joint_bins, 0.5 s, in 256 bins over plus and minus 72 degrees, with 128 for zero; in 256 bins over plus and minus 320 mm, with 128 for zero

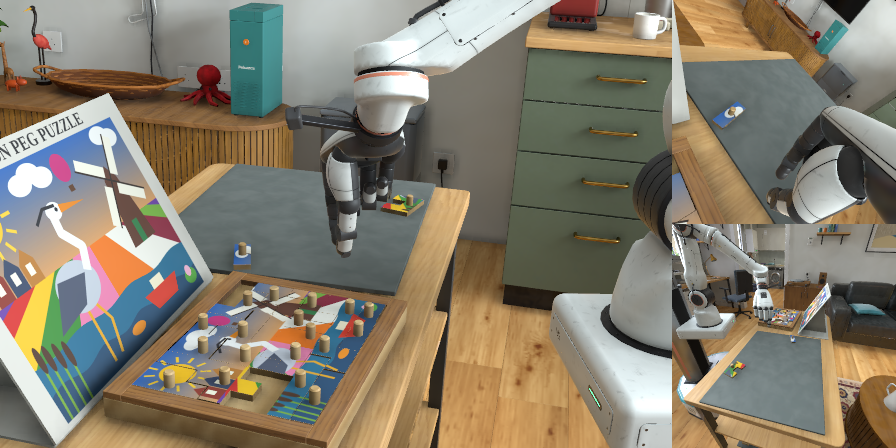R joints 2 -2 127 -62 65 89, 489 -136 839, 1 1 -100, 15 -99 -1, 4, tips 21 48 177, 22 84 178, 8 62 105, -14 57 94, -30 55 85. Torso joints 364. Base. Camera 555 983 1301, -5 -93 -37, -100 4 3

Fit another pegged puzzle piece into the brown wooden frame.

163 123 135 130 106 116 6 128 128 128 128 128 128 128 128 128 128 128 128 128 128 128 128 128 128 128
